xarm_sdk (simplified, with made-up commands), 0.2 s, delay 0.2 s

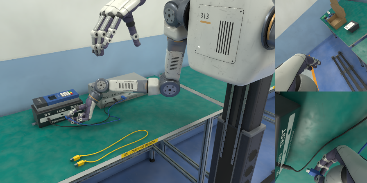R 454 -536 71, 97 -19 -17, -14 16 -98, 4, tips 15 37 124, 24 56 126, 6 55 125, -10 43 56, -22 42 51. L 449 -45 526, 0 0 -100, -100 0 0, 96, tips 15 12 123, 21 -106 124, 4 -106 125, -13 -107 122, -28 -104 102. Base. Camera 742 472 677, -51 -75 -43, -82 57 -1
right.set_servo_cartesian([453.9, -536.2, 70.8, -99.7, 7.4, -102.4])
right.set_gripper_position(32)
right.move_thumb(14.6, 36.6, 124.2)
right.move_index(23.6, 55.5, 125.6)
right.move_middle(5.9, 54.9, 124.9)
right.move_ring(-9.9, 43.3, 55.7)
right.move_little(-21.9, 41.5, 51.0)
left.set_servo_cartesian([449.3, -45.3, 525.9, 180.0, 0.0, -90.0])
left.set_gripper_position(850)
left.move_thumb(15.0, 12.0, 123.1)
left.move_index(21.1, -105.6, 124.2)
left.move_middle(4.0, -106.2, 125.3)
left.move_ring(-12.6, -106.9, 121.5)
left.move_little(-28.2, -104.4, 102.2)
base.move(0.0, 0.0, 0.0)

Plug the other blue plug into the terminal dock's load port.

right.set_servo_cartesian([453.6, -537.3, 69.9, -99.4, 8.4, -103.3])
right.set_gripper_position(0)
right.move_thumb(17.7, 57.5, 116.2)
right.move_index(21.1, 43.2, 120.8)
right.move_middle(5.2, 45.6, 120.0)
right.move_ring(-10.0, 43.2, 55.8)
right.move_little(-21.1, 40.7, 52.0)
left.set_servo_cartesian([448.9, -45.7, 526.1, 180.0, 0.0, -90.0])
